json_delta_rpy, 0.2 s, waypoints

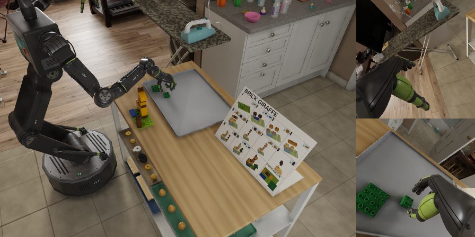R 506 -455 60, -1 -2 -100, 92 -38 0, 43, tips 15 18 124, 23 76 125, 7 76 125, -10 40 66, -21 40 59. L 444 259 335, 0 0 -100, -100 0 0, 96, tips 15 12 123, 21 -106 124, 4 -106 125, -13 -107 122, -28 -104 102. Base. Camera -293 -1510 1070, 47 56 -69, 76 -65 0

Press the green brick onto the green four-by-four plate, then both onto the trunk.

{"right": {"position": {"x": -0.6, "y": 0.9, "z": 0.7}, "thumb": {"thumb_x": 0.0, "thumb_y": -0.5, "thumb_z": 0.0}, "index": {"index_x": 0.0, "index_y": 0.4, "index_z": 0.0}, "ring": {"ring_x": -0.1, "ring_y": -0.1, "ring_z": 0.0}, "little": {"little_x": 0.3, "little_y": 0.0, "little_z": 0.1}}, "left": {"position": {"x": -0.1, "y": 0.0, "z": 0.1}, "rotation": {"roll": 0.0, "pitch": -0.1, "yaw": 0.0}}}
